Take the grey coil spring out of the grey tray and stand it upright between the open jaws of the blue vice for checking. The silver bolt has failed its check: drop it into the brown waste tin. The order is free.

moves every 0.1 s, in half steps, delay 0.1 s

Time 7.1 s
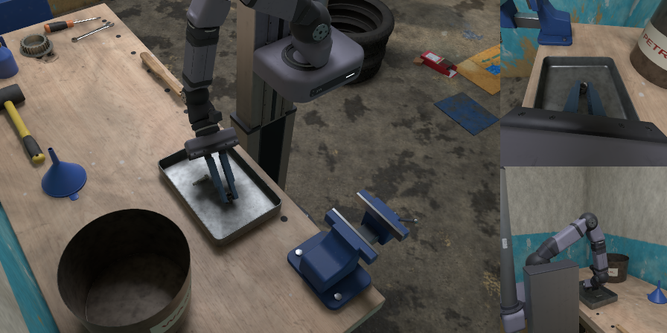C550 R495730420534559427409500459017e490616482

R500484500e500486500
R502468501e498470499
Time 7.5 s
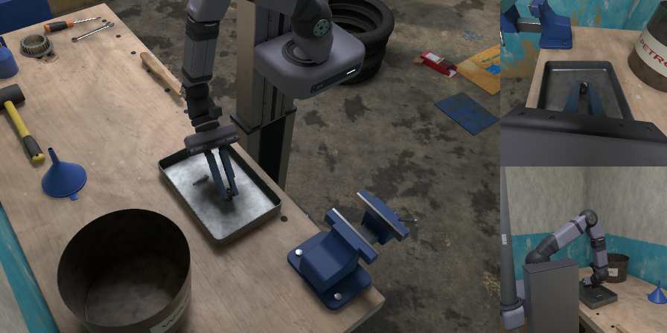C550 R495725420534559426409500459017e490612483

R500448500e504452502
R500454500e502456501
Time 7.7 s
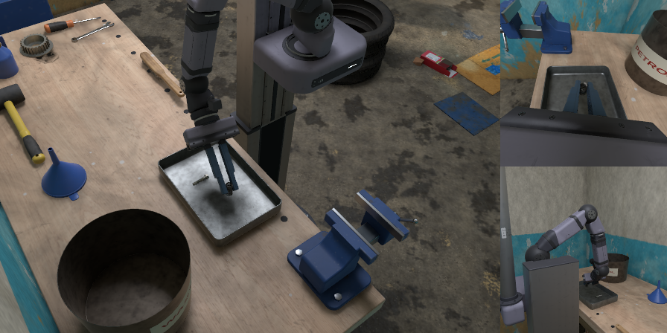C550 R495719420533559427409500459017e490606483

R500458500e500458500
R500458500e498460499
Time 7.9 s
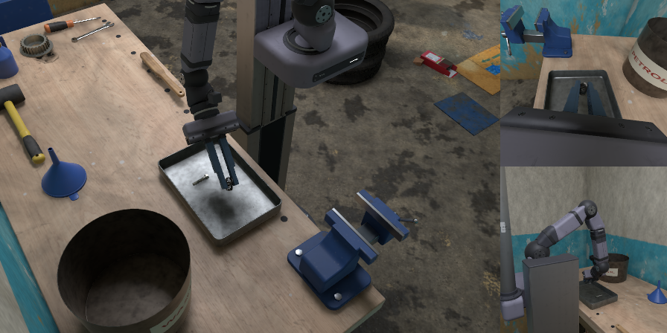C550 R495715420534559427409500459017e491601483

R500456500e498458499
R500460500e496460498
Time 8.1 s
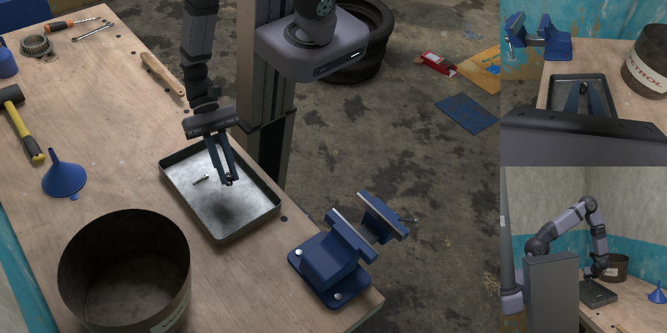C550 R495709420534559427409500459017e491594483

R500472500e493470496
hold
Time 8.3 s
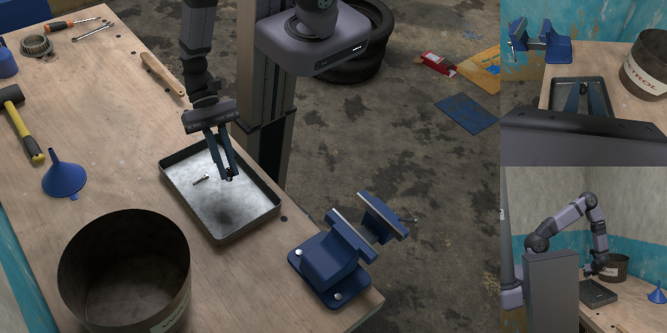C550 R495706420534559427409500458017e490592483

R500498500
hold
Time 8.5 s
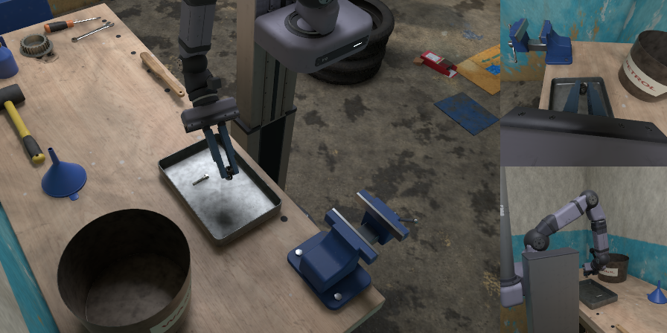C550 R495705420534559427409500458017e489591482

hold
hold
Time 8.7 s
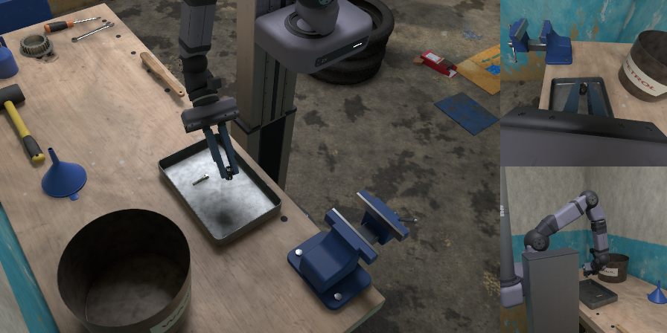C550 R495705420534559427409500459017e490591482

R522502496500498500500
R547504490500494500500
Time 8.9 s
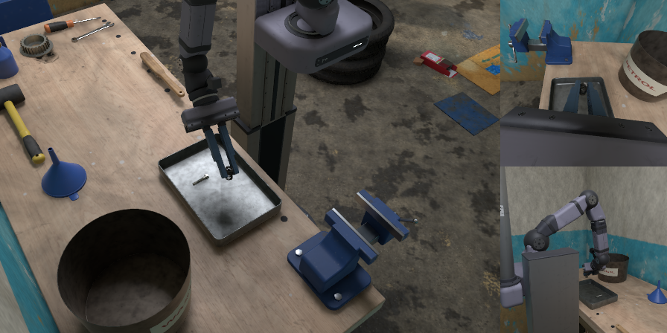C550 R495705420534559427409500458017e490591482

R573506483500492500500
R590506480500492500500
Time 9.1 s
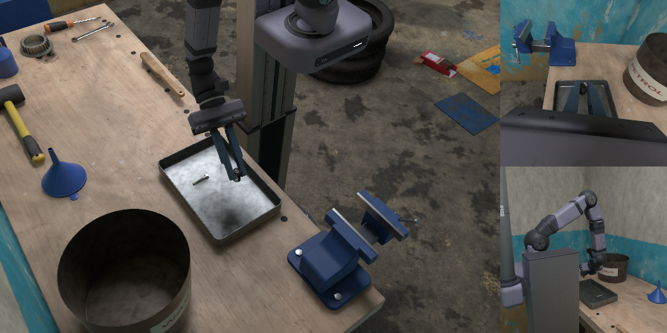C550 R501706419535559427410500456017e491590480

R598508478498492499500
R599508480498492499500
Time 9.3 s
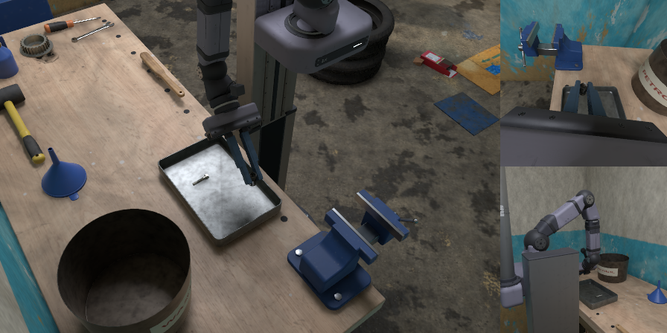C550 R511707417537559429411500454017e494590476

R601508481500490500500
R599508480500490500500
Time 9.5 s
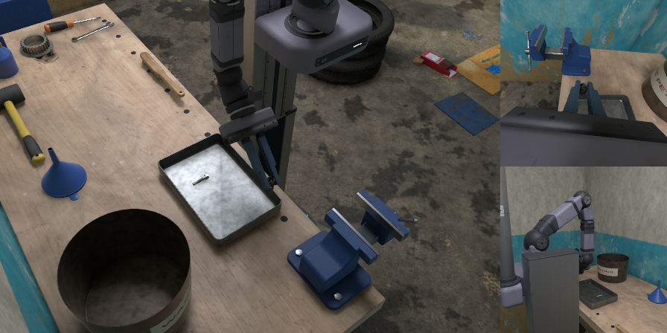C550 R522708414540559429413500451017e498590471

R600508478500490500500
R599508480500490500500
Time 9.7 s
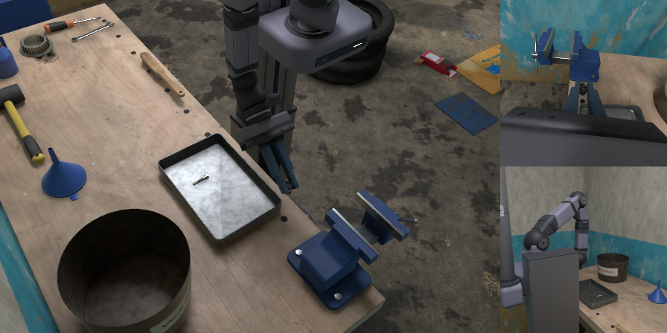C550 R533708412542559431415500448017e504591465

R599508480498490499500
R592508481498492499500
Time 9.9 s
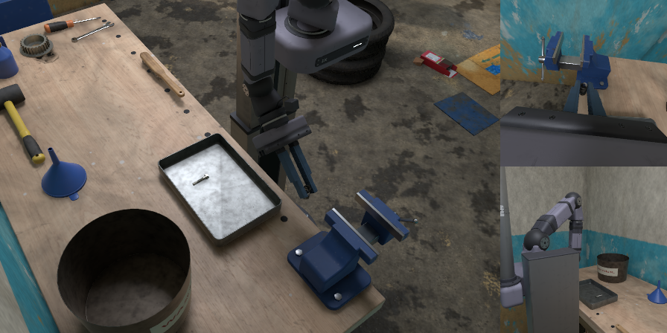C550 R543709410545559433417500445017e510591459

R574506486500494500500
R552504490500496500500
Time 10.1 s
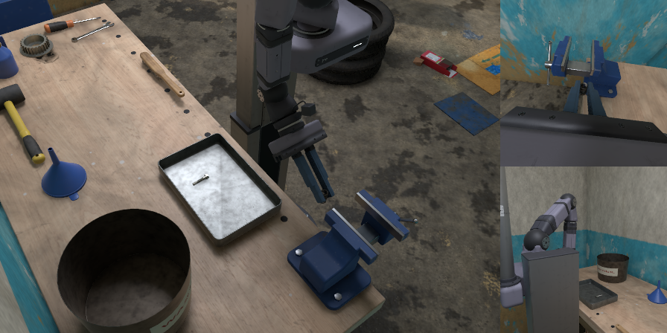C550 R553710408547559434418500442017e518593454

R527500496
hold
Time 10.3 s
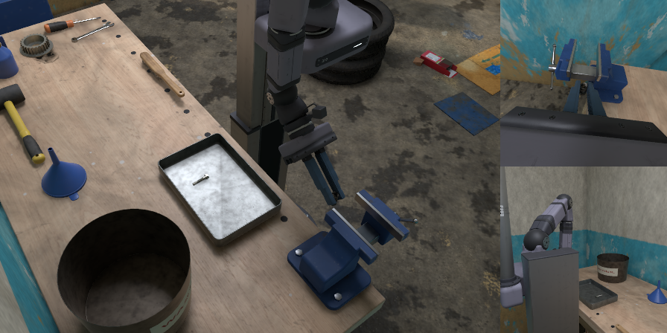C550 R558711407547559434419500441017e523593452

hold
hold
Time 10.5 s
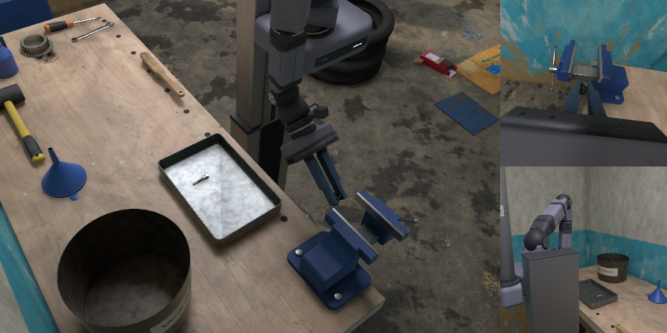C550 R558710407547559434419500441017e524593452

hold
R513502482
R525504463
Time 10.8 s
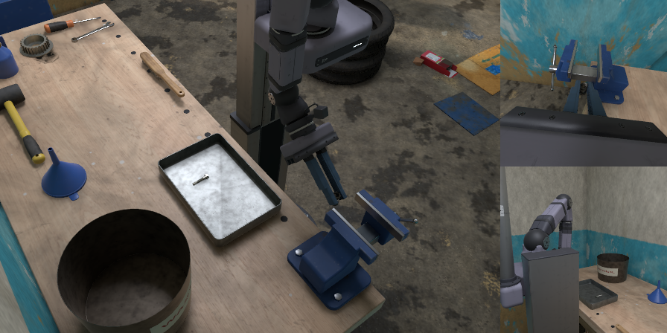C550 R558710407547559434419500441017e524593452

R536506451
R538504447
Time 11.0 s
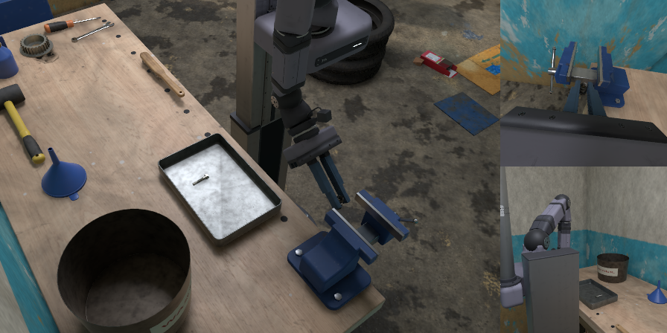C550 R561711403548559434419500441017e527594450

R538504445500500500500
R538504447
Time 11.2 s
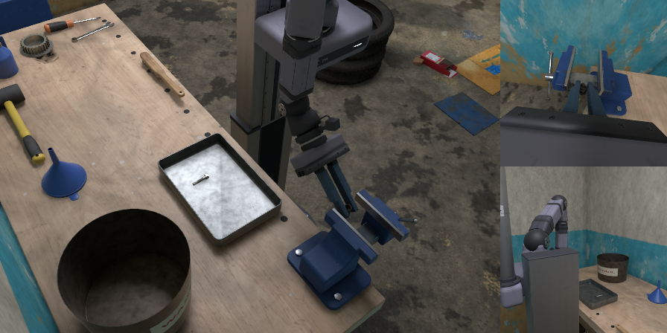C550 R565711397548559434419500441017e532594449

R532512458
R523518471500500500500
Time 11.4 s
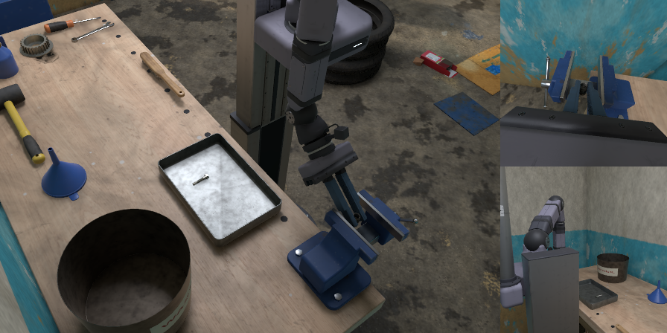C550 R569712391548559435419500441017e536595448

R513518484
R503516495
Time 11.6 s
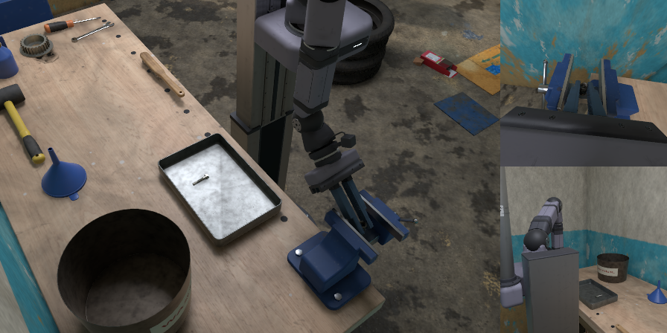C550 R571714388548559435419500441017e538597446

R500510500
hold
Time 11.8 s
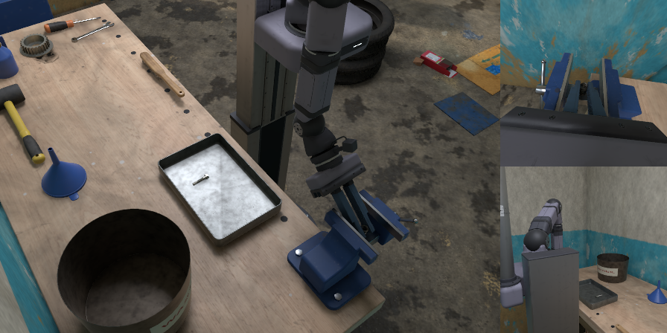C550 R572715387548558435419500441017e539599445

hold
R499506502502500501510
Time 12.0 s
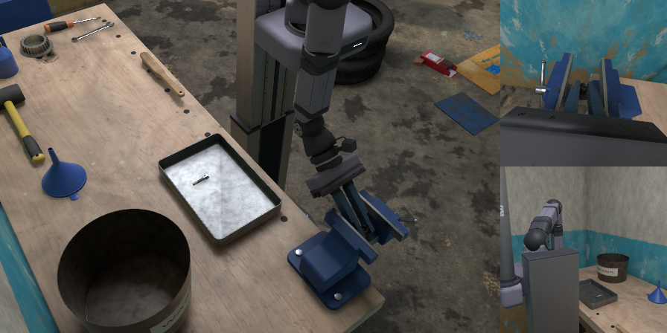C550 R572715387548558434419500441017e539599445

R499506502502500501509
hold
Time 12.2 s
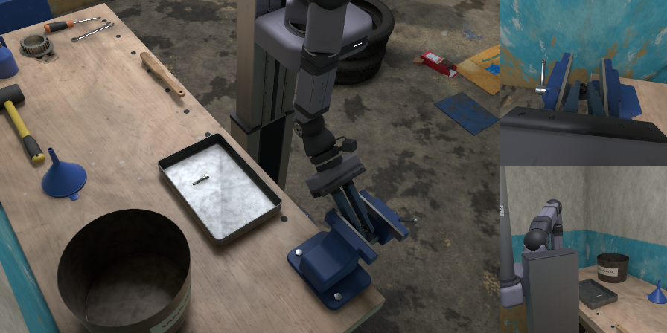C550 R572715387548558434419500441018e539599445

hold
hold
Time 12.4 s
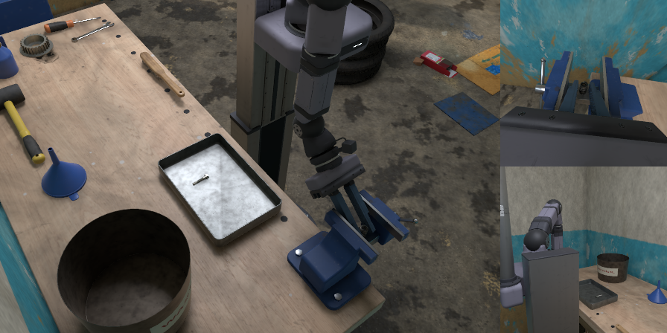C550 R572716387548559435419500441026e539600445

hold
R492492512
R479482528
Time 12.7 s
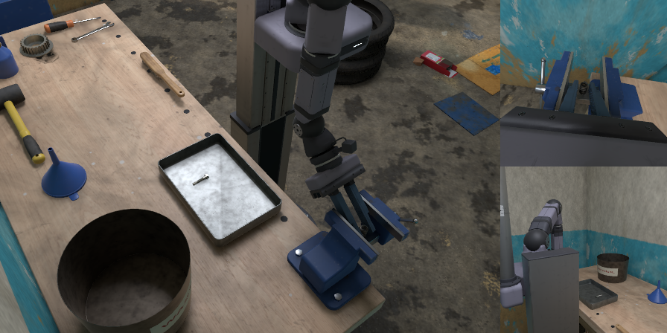C550 R572716387548559435419500441026e539600445

R462474550
R449472566
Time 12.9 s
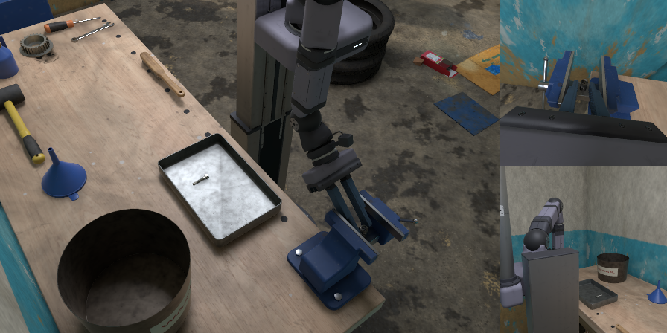C550 R569714391548559435419500441026e537597446

R441476578
R434484579500502500500
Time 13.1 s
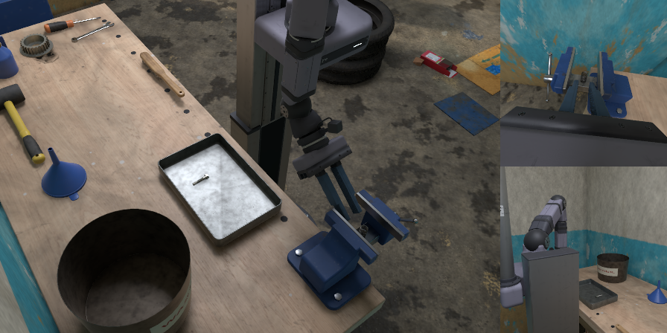C550 R563711399547559434419500441026e532594449

R420498552500514500500
R408510523500528500500
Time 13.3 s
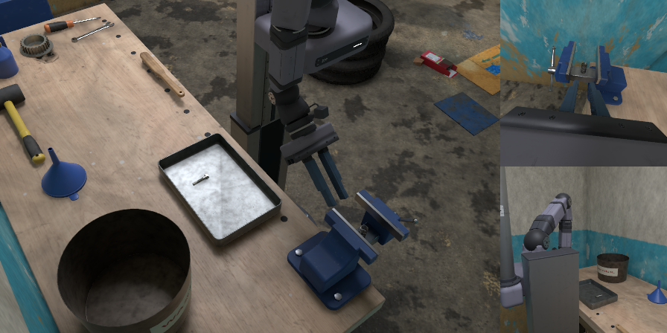C550 R556709407546559433418500443026e524592452

R402518505501536498500
R402522500503536499500
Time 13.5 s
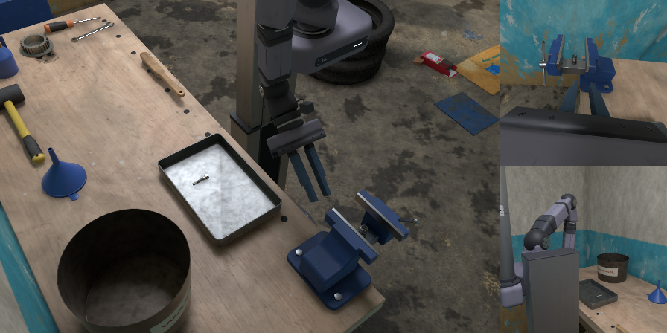C550 R545711409538559428412500453026e517593454

R400522504502538501500
R401520511502538501500
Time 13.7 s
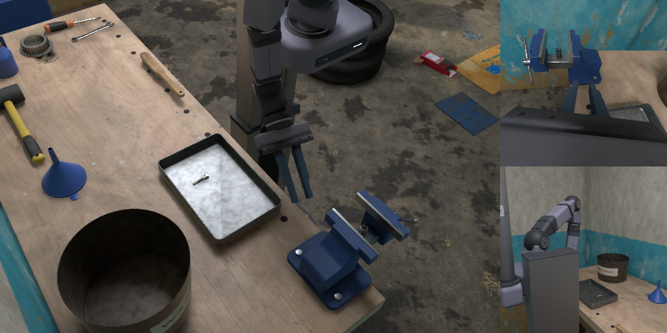C550 R535713409528559424406501465026e512595456

R402520518502538501500
R402520522500538500514
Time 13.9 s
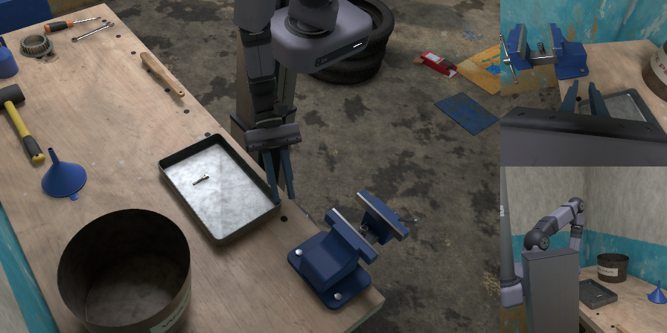C550 R524715410517559421402501479026e507597457

R405520529502538501500
R405520533502538501500
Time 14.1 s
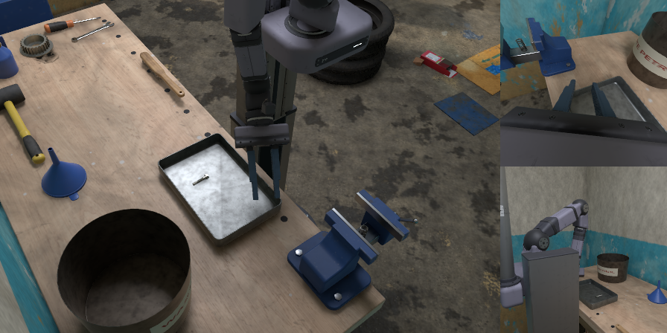C550 R513717413507559420400501493040e502600459

R411520540502538501500
R411518545501538503500
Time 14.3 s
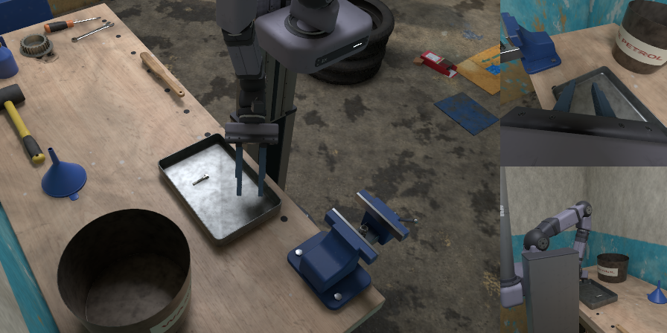C550 R503719417495560420400501506040e497602462

R413518553502538501500
R416518556500538500500
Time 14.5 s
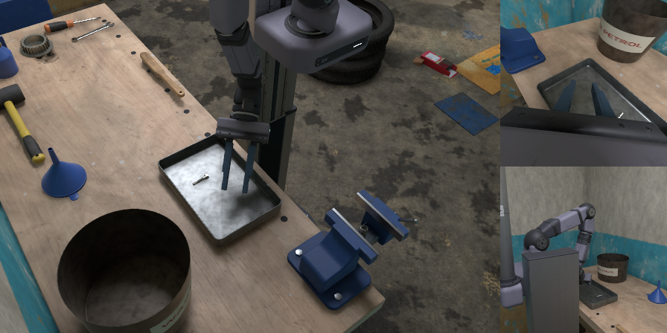C550 R494721422484560422402500520040e493604465

R422518562500538500500
R428518563502538501500
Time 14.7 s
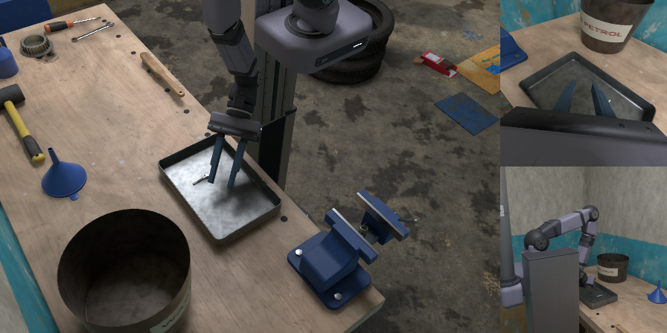C550 R485723428474560424406501533040e488607468

R444514555502530501500
R462510539502522501500
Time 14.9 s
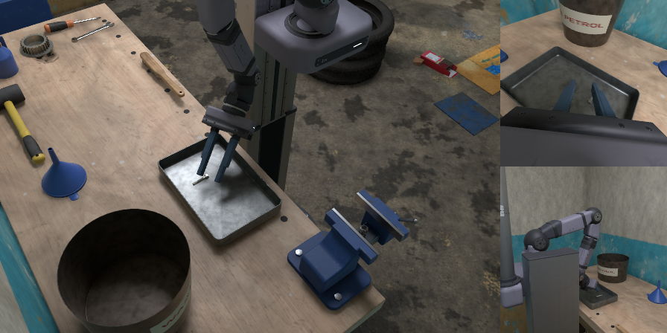C550 R478725435464560429411501546040e485610472

R480504521
hold
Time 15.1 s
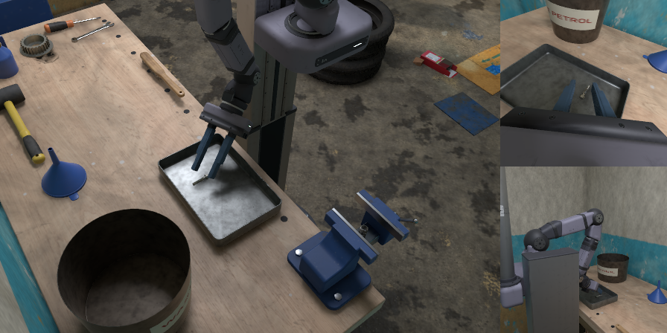C550 R475726439459561432414500551040e483611474

hold
hold
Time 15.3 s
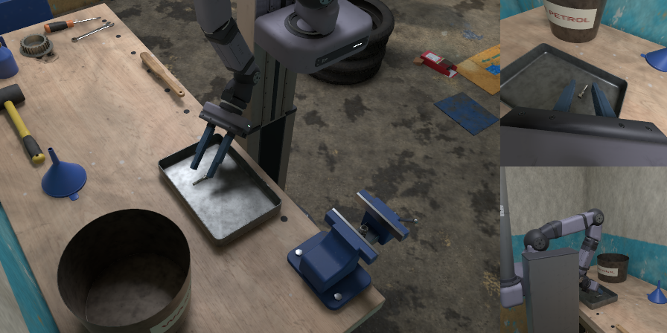C550 R474726439459561432414500552040e482611475

R500500500
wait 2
R493516496500502500500
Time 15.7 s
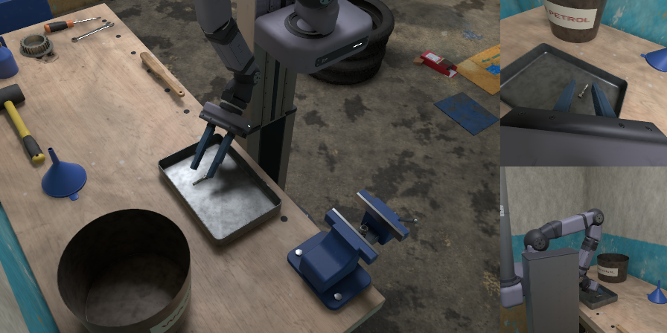C550 R474726439459561432414500552040e482611475

R488532492
R488532492
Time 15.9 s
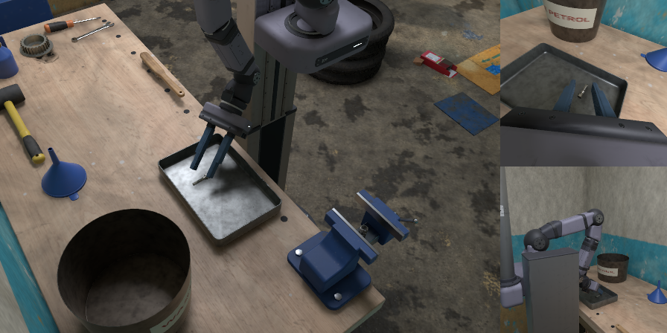C550 R474727439459561432415500552040e482612474

R491524496
R495512497
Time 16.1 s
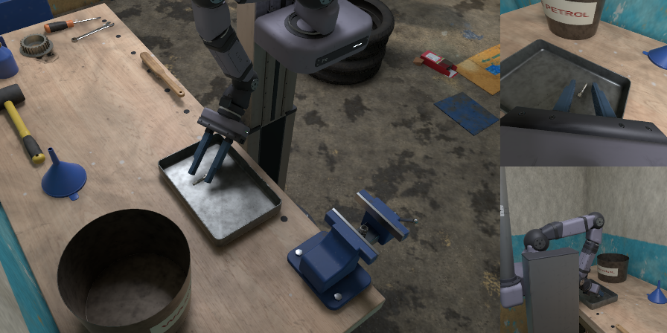C550 R472731438458561432415500552040e481616473

hold
hold
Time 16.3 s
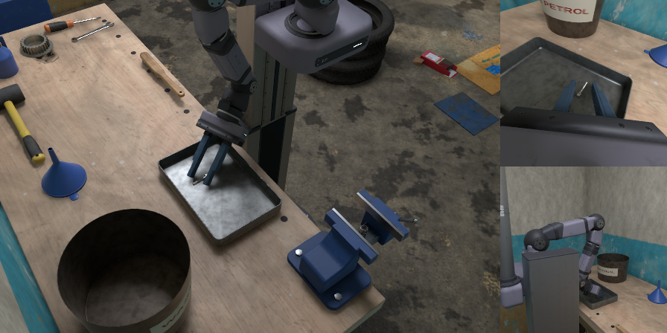C550 R472732438458561432415500552040e481617473

R500500500
R500500500500500500460
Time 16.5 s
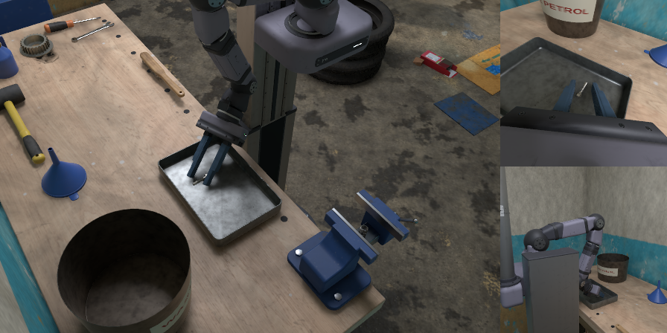C550 R472732437458561432415500552040e481617473

hold
hold
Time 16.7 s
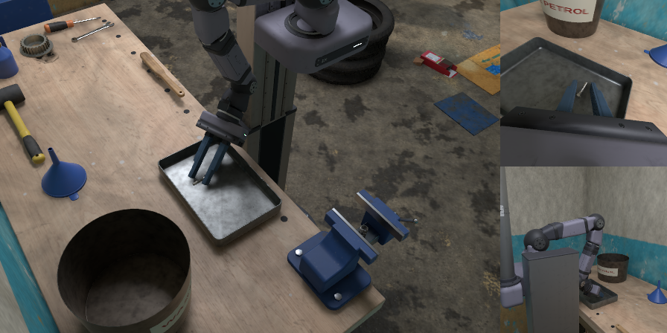C550 R472732437458561432415500552017e481617473

hold
hold
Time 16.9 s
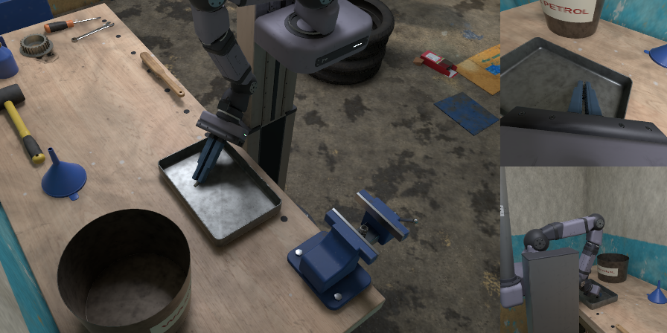C550 R472732437458561432415500552007e481617473

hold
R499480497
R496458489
